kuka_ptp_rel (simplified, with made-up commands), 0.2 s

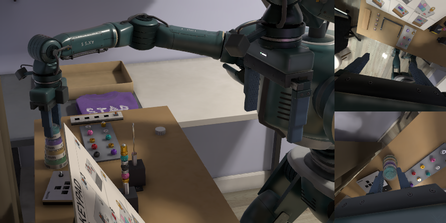R joints 102 29 -100 54 -79 92 -118, 607 -256 104, 1 0 -100, -61 -80 -1, 36. L joints -17 128 51 99 132 -108 38, 349 302 328, 0 0 -100, 0 -100 0, 110. Torso joints 317. Base. Camera 763 872 654, -35 -84 -42, -92 39 0

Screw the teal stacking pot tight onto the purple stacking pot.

R: PTP_REL {A1 0.29, A2 0.05, A3 -0.55, A4 0.23, A5 0.31, A6 0.10, A7 23.65}
R: GRIP(26.6)
L: PTP_REL {A1 0.05, A2 -0.01, A3 0.01, A4 0.04, A5 0.02, A6 -0.01, A7 0.04}
